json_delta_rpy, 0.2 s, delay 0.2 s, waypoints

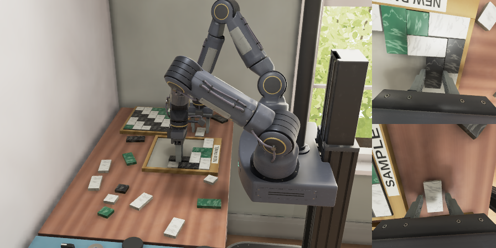R 350 -295 21, -1 0 -100, -100 4 1, 52. L 408 -38 33, 0 12 -99, 1 99 12, 39. Base. Camera 189 1340 864, 12 -89 -44, -99 -13 -2

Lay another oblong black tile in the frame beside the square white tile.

{"right": {"position": {"x": 0.3, "y": 0.0, "z": -0.5}, "grip": 0.26}, "left": {"position": {"x": -0.5, "y": 0.6, "z": -0.8}, "grip": 0.45}, "base": {"forward": -0.6, "left": -0.6, "turn_left": 0.0}}
